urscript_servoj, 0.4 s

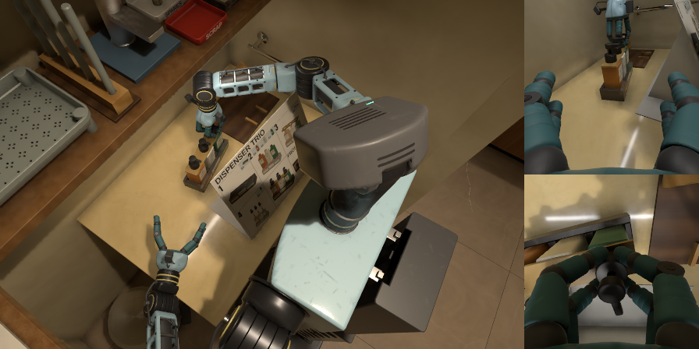R joints 65 41 -77 79 72 -83 130, 536 -236 137, 0 0 -100, -5 -100 0, 4, tips 19 -11 130, 19 10 130, -19 13 130, -19 -12 130. L joints 5 58 -50 104 -4 31 122, 408 97 165, 44 -90 -7, -89 -43 -13, 112, tips 19 66 131, 19 -66 131, -19 -66 131, -19 66 131. Torso joints 809. Base. Camera 85 240 1099, 20 -40 -90, -85 -52 4
servoj([1.1293, 0.7107, -1.3402, 1.3708, 1.2551, -1.4414, 2.2655]) # right
rq_move(245) # right
set_thumb([0.019, -0.011, 0.130]) # right
set_index([0.019, 0.010, 0.130]) # right
set_middle([-0.019, 0.013, 0.130]) # right
set_ring([-0.019, -0.012, 0.130]) # right
servoj([0.0816, 1.0122, -0.8719, 1.8176, -0.0625, 0.5348, 2.1380]) # left
rq_move(0) # left
set_thumb([0.019, 0.066, 0.131]) # left
set_index([0.019, -0.066, 0.131]) # left
set_middle([-0.019, -0.066, 0.131]) # left
set_ring([-0.019, 0.066, 0.131]) # left
set_torso([0.809])
set_base([0.000, 0.000, 0.0000])

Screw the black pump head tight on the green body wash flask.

servoj([1.1293, 0.7111, -1.3396, 1.3717, 1.2540, -1.4403, 2.2706]) # right
rq_move(187) # right
set_thumb([0.019, -0.022, 0.132]) # right
set_index([0.019, 0.024, 0.131]) # right
set_middle([-0.019, 0.023, 0.132]) # right
set_ring([-0.019, -0.023, 0.131]) # right
